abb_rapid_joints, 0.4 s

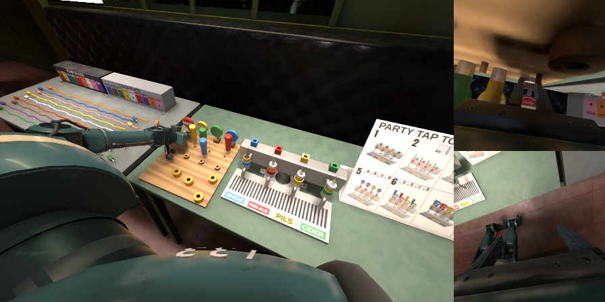R joints 9 111 13 121 -61 97 -147, 309 -368 384, 0 0 -100, 0 -100 0, 110. L joints 39 65 -72 64 5 -4 -99, 564 551 29, 81 10 -57, -12 99 0, 22. Torso joints 436. Base. Head 32 45. Camera 99 43 586, 60 37 -71, 52 -85 0
T_ROB_R: MoveAbsJ [8.7,111.0,12.5,121.0,-60.9,96.7,-146.6], vmax, fine, tool0;
T_ROB_R: g_MoveTo 110.0;
T_ROB_L: MoveAbsJ [39.2,64.9,-71.7,64.3,5.5,-4.2,-99.3], vmax, fine, tool0;
T_ROB_L: g_MoveTo 21.6;
Set_torso [435.6];
Set_base [0.0,0.0,0.0];
Set_head [31.6,45.0];

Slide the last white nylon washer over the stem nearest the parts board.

T_ROB_L: MoveAbsJ [39.6,71.8,-72.6,74.5,6.7,-7.8,-98.2], vmax, fine, tool0;
T_ROB_L: g_MoveTo 0.0;
Set_base [-0.1,0.0,0.0];
Set_head [31.5,45.0];
